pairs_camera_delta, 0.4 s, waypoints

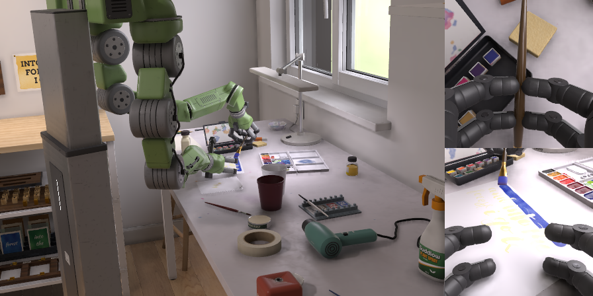R 8 64 2070, 42 10 90, 90 7 -43, 46, tips 18 -31 131, 18 31 131, -18 31 131, -18 -31 130. L 96 -33 2304, 24 67 70, 89 13 -43, 1, tips 18 9 129, 18 -8 129, -18 -9 129, -18 10 129. Base. Camera 649, -5 -96 -27

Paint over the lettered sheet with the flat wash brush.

R: position x=+2 y=+15 z=+2 rotation rx=-0.4 ry=+0.4 rz=+0.4 grip=+1 thumb thumb_x=+0 thumb_y=+0 thumb_z=+0 index index_x=+0 index_y=+0 index_z=+0 middle middle_x=+0 middle_y=-1 middle_z=+1 ring ring_x=+0 ring_y=-9 ring_z=+4 | L: position x=+0 y=-10 z=-20 rotation rx=+0.5 ry=+0.6 rz=-0.1 grip=-1 thumb thumb_x=+1 thumb_y=-15 thumb_z=-11 index index_x=-1 index_y=+26 index_z=-26 middle middle_x=-2 middle_y=+25 middle_z=-17 ring ring_x=-2 ring_y=-27 ring_z=-20 | base forward=+0 left=+0 turn_left=+0.0
